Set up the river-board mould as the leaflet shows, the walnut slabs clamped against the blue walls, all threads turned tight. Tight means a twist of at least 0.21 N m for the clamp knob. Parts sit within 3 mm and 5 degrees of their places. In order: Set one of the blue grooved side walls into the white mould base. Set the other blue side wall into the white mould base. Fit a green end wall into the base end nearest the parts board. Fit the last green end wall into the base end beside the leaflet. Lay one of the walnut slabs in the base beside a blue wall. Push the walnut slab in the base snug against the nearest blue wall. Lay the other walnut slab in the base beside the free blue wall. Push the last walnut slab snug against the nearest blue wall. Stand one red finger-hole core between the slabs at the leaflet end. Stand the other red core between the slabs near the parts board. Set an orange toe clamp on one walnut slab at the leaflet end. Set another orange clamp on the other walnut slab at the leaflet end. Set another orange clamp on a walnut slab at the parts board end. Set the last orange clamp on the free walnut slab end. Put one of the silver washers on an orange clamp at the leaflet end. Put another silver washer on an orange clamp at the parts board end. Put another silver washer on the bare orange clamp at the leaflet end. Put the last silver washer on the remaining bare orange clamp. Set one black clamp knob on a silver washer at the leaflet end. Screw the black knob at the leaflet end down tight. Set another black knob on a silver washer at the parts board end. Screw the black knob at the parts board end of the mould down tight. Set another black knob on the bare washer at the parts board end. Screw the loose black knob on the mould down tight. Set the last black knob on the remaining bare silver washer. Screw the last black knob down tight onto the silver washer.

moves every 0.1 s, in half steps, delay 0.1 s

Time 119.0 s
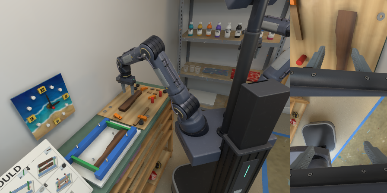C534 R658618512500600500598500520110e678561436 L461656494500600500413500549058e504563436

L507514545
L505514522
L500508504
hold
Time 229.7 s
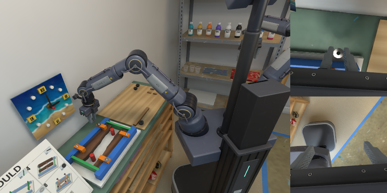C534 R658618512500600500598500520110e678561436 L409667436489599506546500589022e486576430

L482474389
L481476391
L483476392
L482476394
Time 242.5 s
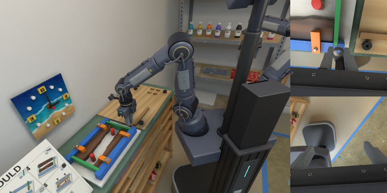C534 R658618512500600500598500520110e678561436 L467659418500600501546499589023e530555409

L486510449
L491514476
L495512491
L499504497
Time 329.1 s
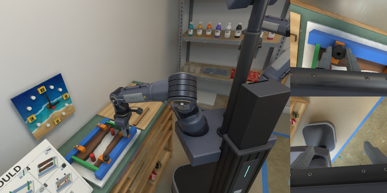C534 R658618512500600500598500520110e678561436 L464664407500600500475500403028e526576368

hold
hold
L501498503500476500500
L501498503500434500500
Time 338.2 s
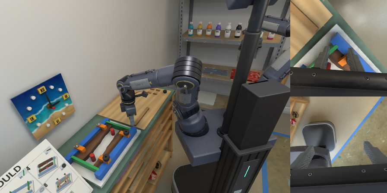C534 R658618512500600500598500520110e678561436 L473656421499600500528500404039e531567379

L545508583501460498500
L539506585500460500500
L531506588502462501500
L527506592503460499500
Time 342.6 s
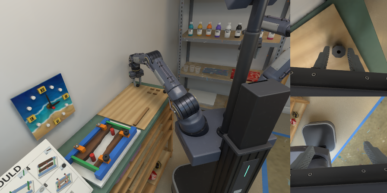C534 R658618512500600500598500520110e678561436 L472679555500600500589500546039e506597488

L501504498
hold
hold
hold
L501498498500500500460
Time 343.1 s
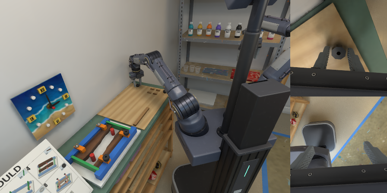C534 R658618512500600500598500520110e678561436 L472680555500600500589500546039e506598488

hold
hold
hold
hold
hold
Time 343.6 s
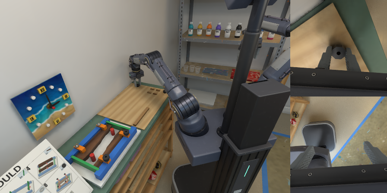C534 R658618512500600500598500520110e678561436 L472680555500600500589500546028e506598488

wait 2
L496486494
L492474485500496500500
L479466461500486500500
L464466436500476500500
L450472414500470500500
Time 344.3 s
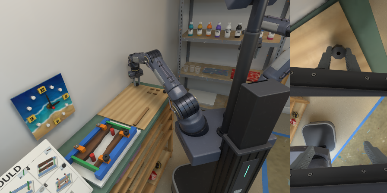C534 R658618512500600500598500520110e678561436 L470676552500600500587501549028e505594486

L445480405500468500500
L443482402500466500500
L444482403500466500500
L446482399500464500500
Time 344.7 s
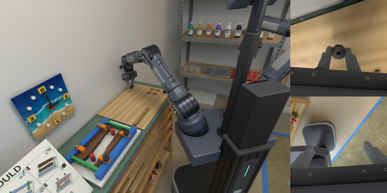C534 R658618512500600500598500520110e678561436 L459671533500600500574500568029e502584474

L449482398500464500500
L451482397498466499500
L452482395498466499500
L454484396500466500500
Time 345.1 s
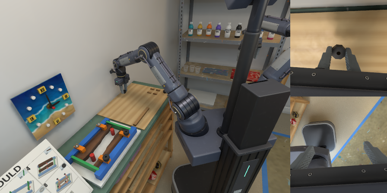C534 R658618512500600500598500520110e678561436 L448668512500600500554500584028e499577463

L457484395500464500500
L459482394500464500500
L462482393500466500500
L464482394500466500500
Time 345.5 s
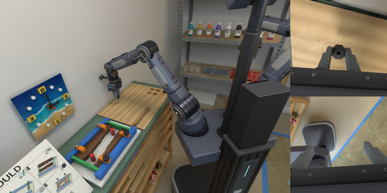C534 R658618512500600500598500520110e678561436 L439665491500600500531500595028e498572453

L465482392500466500500
L466482389498466499500
L469484392498466499500
L469484388499466502500
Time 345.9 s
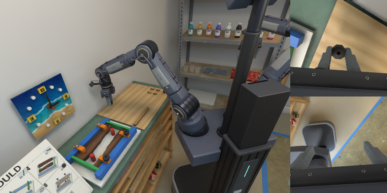C534 R658618512500600500598500520110e678561436 L431662469501600500507500600028e498569444

L473482390499466502500
L476482391500468500500
L478484392500468500500
L480492402500470500500
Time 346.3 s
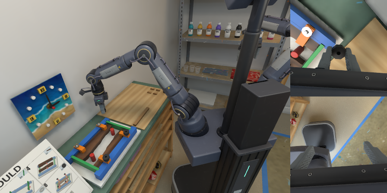C534 R658618512500600500598500520110e678561436 L426658446500600500483500598028e497569438

L482500421499476502500e486510498
L488510450500486500500
L496512476500492500500
L501510489
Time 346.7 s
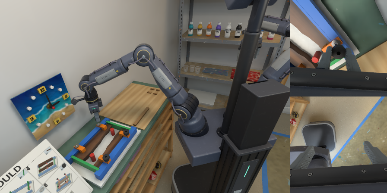C534 R658618512500600500598500520110e678561436 L422658430500600500466500594028e494570436

hold
hold
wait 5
L503502499
L503506499
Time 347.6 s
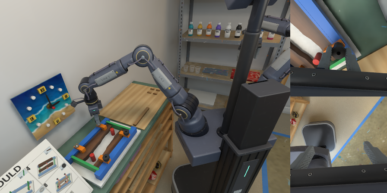C534 R658618512500600500598500520110e678561436 L422660428500600500464500593028e493571437

L503510499
L503510499
L503510499
L503508499
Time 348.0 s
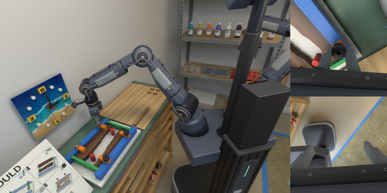C534 R658618512500600500598500520110e678561436 L422662428500600500464500593028e493571437

hold
L503498499500500500500
hold
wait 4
L502498501500544500500
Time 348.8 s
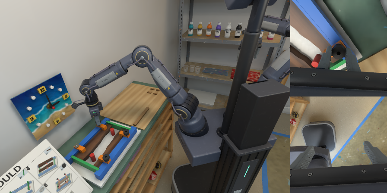C534 R658618512500600500598500520110e678561436 L422663428500600500464500593028e493571437

L502498501500586500500
L502498501500606500500
L502498501501608498500
L502498501501608498500
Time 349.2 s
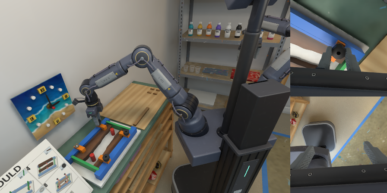C534 R658618512500600500598500520110e678561436 L422663428500600499512501599028e493571435

L502498501501610498500
L502498501501610498500
L502498501501608498500
L502498501501608498500
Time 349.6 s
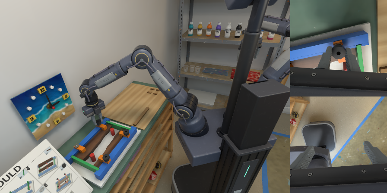C534 R658618512500600500598500520110e678561436 L422663428500600499578500562028e493570431

L502498501501606498500
L502498501501608498500
L502498501501608498500
L502498501501608498500
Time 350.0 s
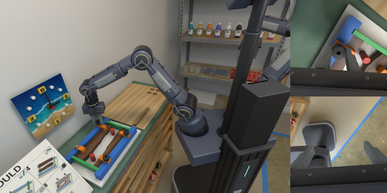C534 R658618512500600500598500520110e678561436 L422663428500600500599500490028e493570428

L504498502501610498500
L504498502501608498500
L504498502501602498500
L504498502498566499500
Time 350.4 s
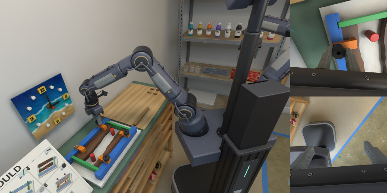C534 R658618512500600500598500520110e678561436 L422663428500600500565500424028e493570425

L504498502498526499500
hold
hold
L503498499500500500500
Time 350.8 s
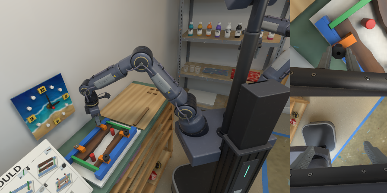C534 R658618512500600500598500520110e678561436 L422663428500600500539500408028e493570425

hold
hold
hold
L503498499500500500500
hold
hold
hold
L503498499500500500510
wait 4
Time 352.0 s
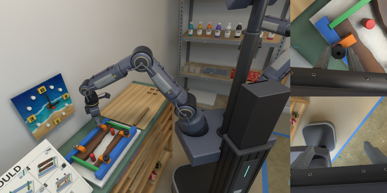C534 R658618512500600500598500520110e678561436 L422663428500600500539500408038e493570425

L501498498500472500500
L502498501500430500500
L502500501500400500500
L503500499500390500500
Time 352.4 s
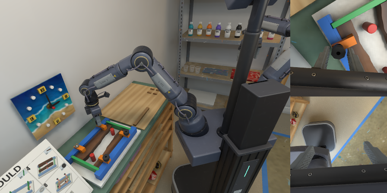C534 R658618512500600500598500520110e678561436 L422663428500600500558500418038e493570425

L501498498500388500500
L501498498500390500500
L501498498500392500500
L503498499500392500500
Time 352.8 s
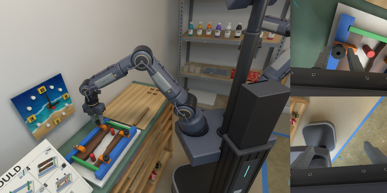C534 R658618512500600500598500520110e678561436 L422663428500600500599500484038e493570428

L503498499500390500500
L503500499500392500500
L501500498500390500500
L500498500500392500500
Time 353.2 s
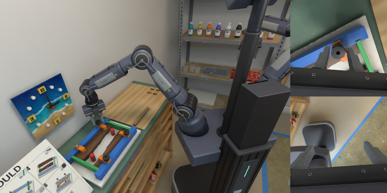C534 R658618512500600500598500520110e678561436 L422663428500600500581500558038e493570430

L500498500500390500500
L503498499500390500500
L503498499500390500500
L503498499500390500500
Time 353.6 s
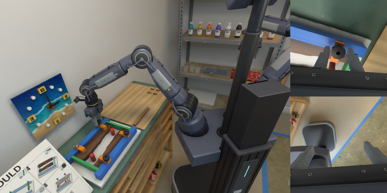C534 R658618512500600500598500520110e678561436 L422663428500600500517500599038e493571434

L501500498500392500500
L501500498500390500500
L501498498499390502500
L502498501499390502500
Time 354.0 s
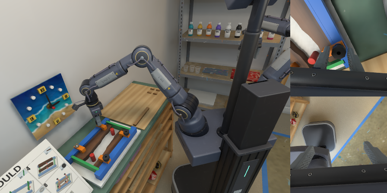C534 R658618512500600500598500520110e678561436 L422663428501600500442501582038e492572437

L503498499500390500500
L501498498500392500500
L501498498500388500500
L502500501500392500500e498512532
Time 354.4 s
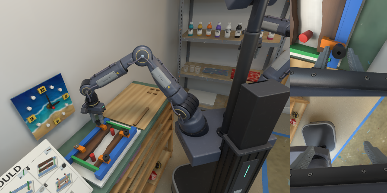C534 R658618512500600500598500520110e678561436 L422663428500600500401501516038e492573442

L501498498499420502500
L501498498499460502500
hold
hold
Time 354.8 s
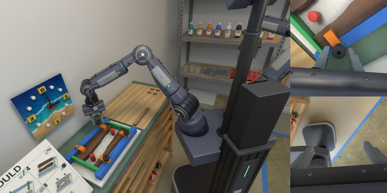C534 R658618512500600500598500520110e678561436 L422663429500600499408500461038e492574446

L501498498500500500500
hold
L503498499500500500461
hold
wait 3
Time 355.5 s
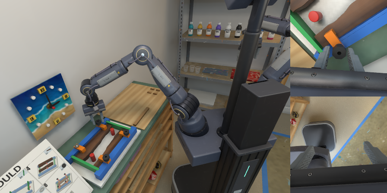C534 R658618512500600500598500520110e678561436 L422663428500600499408500461036e492574446

hold
L503500499501510498500
L503500499501548498500
L503500499501586498500
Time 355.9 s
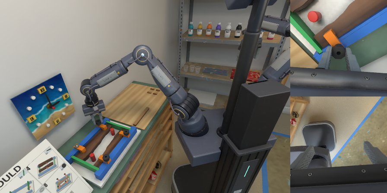C534 R658618512500600500598500520110e678561436 L422663428500600499407500463028e492574446

L503500499501606498500
L503500499501610498500
L503500499501610498500
L503500499501608498500
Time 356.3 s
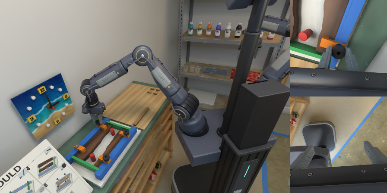C534 R658618512500600500598500520110e678561436 L422663428500600499405500530028e492572441

L503500499501610498500
L503500499501610498500
L503500499501612498500
L503500499499608497500
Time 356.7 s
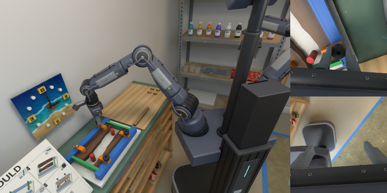C534 R658618512500600500598500520110e678561436 L422663428499600500454500589028e493571436

L503500499499610497500
L503500499499608497500
L503500499499610497500
L503500499498608499500
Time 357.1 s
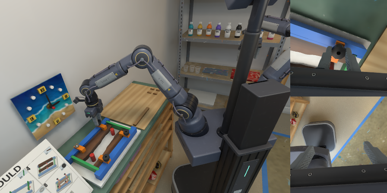C534 R658618512500600500598500520110e678561436 L422663428500600500530500595028e493571432

L503500499498608499500
L503500499498610499500
L503500499498610499500
L502500501498610499500
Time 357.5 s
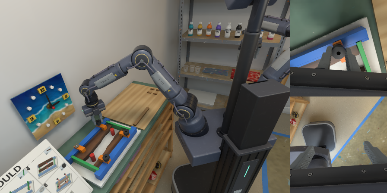C534 R658618512500600500598500520110e678561436 L422663428500600500589500546028e493570429

L502500501498610499500
L502500501500608500500
L503500499500608500500
L503500499500608500500
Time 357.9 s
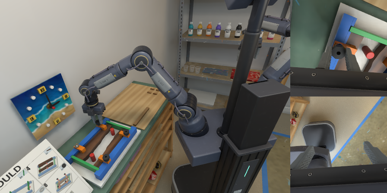C534 R658618512500600500598500520110e678561436 L422663428500600500595500470028e492570427

L503500499500608500500
L503500499500600500500
L503500499500562500500
L503500499500524500500
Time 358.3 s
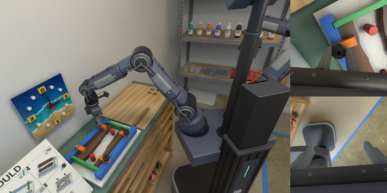C534 R658618512500600500598500520110e678561436 L422663428500600500549500413028e492570424

hold
hold
L503500499500500500510
hold
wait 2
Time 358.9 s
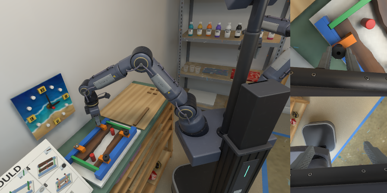C534 R658618512500600500598500520110e678561436 L422663428500600500539500408028e492570424

hold
hold
L500498500500490500500
L502498501500452500500
